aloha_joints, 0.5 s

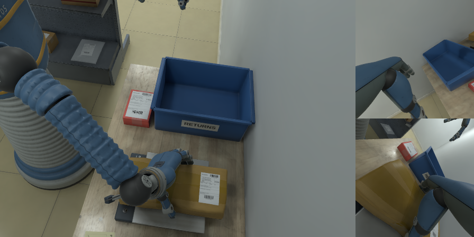R joints 94 14 -27 37 -104 67 27, 894 -470 99, 46 -6 -89, 0 100 -7, 154, tips 26 -28 191, 37 176 193, 7 168 199, -22 168 193. L joints 147 23 21 109 93 28 -108, 722 253 364, 0 0 -100, -100 0 0, 154, tips 26 17 196, 37 -167 198, 7 -168 200, -22 -169 194. Torso joints 435. Camera 880 -806 1016, -1 57 -82, 99 13 7
[2.570, 0.408, 0.371, 1.904, 1.625, 0.487, -1.888, 1.00, 0.026, 0.017, 0.196, 0.037, -0.167, 0.198, 0.007, -0.168, 0.200, -0.022, -0.169, 0.194, 1.647, 0.243, -0.465, 0.653, -1.823, 1.171, 0.473, 1.00, 0.026, -0.028, 0.191, 0.037, 0.176, 0.193, 0.007, 0.168, 0.199, -0.022, 0.168, 0.193, 0.435]

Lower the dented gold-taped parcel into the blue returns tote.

[2.570, 0.407, 0.371, 1.904, 1.625, 0.487, -1.888, 1.00, 0.026, 0.017, 0.196, 0.037, -0.167, 0.198, 0.007, -0.168, 0.200, -0.022, -0.169, 0.194, 1.644, 0.244, -0.466, 0.647, -1.825, 1.175, 0.478, 0.97, 0.027, 0.009, 0.198, 0.037, 0.156, 0.199, 0.007, 0.154, 0.201, -0.022, 0.162, 0.196, 0.435]
